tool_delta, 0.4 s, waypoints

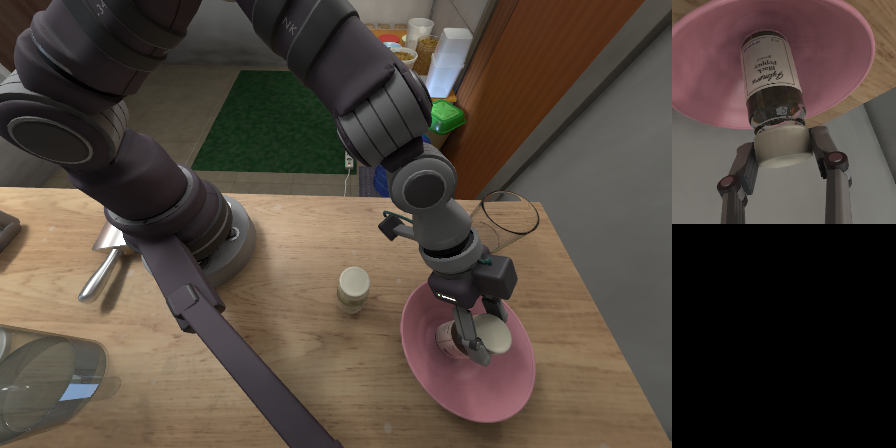R 157 257 27, 52 73 -44, 64 0 77, 38. Camera 1171, 0 85 52, 100 0 0

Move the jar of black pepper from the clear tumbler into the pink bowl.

R507500507499500499512
